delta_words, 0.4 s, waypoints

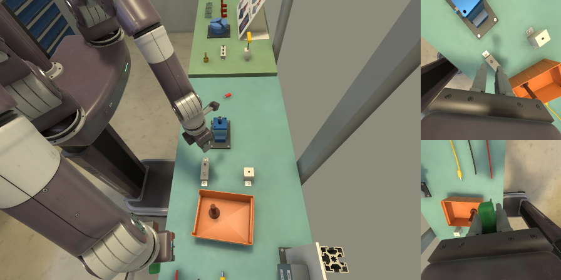R -142 508 25, 0 100 0, -100 0 -10, 24. L -60 602 356, 10 99 5, 60 -2 -80, 22. Base. Camera 1602, -5 85 53, 100 6 0

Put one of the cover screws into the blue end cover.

R right 0 close 24 L left 9 down 73 near 20 tipnear 3 ccw 5 tipleft 6 B500500500
